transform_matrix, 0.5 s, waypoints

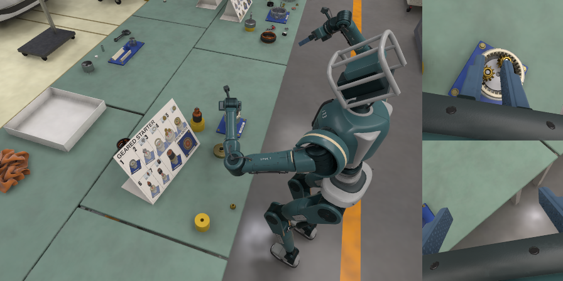R 421 -384 424, 66 -10 -74, -16 -99 -1, 110. L 590 40 159, 43 -55 -71, -78 -62 1, 21. Base. Camera -52 955 1171, 42 -50 -75, -77 -64 0
right matrix: 0.731 -0.161 0.663 0.421 -0.123 -0.987 -0.103 -0.384 0.671 -0.007 -0.741 0.424; gripper: 0.110
left matrix: 0.452 -0.782 0.430 0.590 -0.553 -0.623 -0.553 0.040 0.700 0.012 -0.714 0.159; gripper: 0.021
base: 0.000 0.000 0.000

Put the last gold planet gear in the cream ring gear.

right matrix: 0.731 -0.161 0.663 0.421 -0.123 -0.987 -0.103 -0.384 0.671 -0.006 -0.741 0.424
left matrix: 0.454 -0.782 0.428 0.590 -0.553 -0.624 -0.553 0.040 0.699 0.014 -0.715 0.183
